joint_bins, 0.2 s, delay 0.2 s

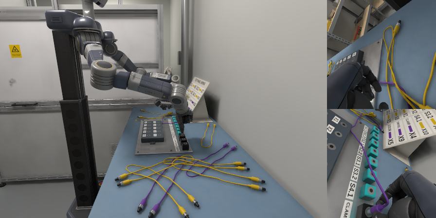R joints 59 63 -93 54 113 -62 -92, 532 -320 68, 10 3 -99, 31 95 6, 1, tips 15 34 124, 16 56 126, 7 45 63, -10 43 56, -22 42 51. L joints 23 51 -64 48 83 -93 -133, 489 107 52, 15 -21 -97, 82 57 0, 10, tips 18 -29 107, 18 -65 108, 6 -44 74, -10 -40 66, -21 -39 60. Torso joints 727. Base. Camera 395 -1159 405, 5 96 -26, 100 -5 -1

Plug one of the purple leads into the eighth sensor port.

128 127 128 127 128 128 127 0 128 128 128 128 128 128 128 128 128 128 128 128 128 128 128 128 128 128 128 128 128 128 28 128 128 128 128 128 128 128 128 128 128 128 128 128 128 128 128 128 128 128
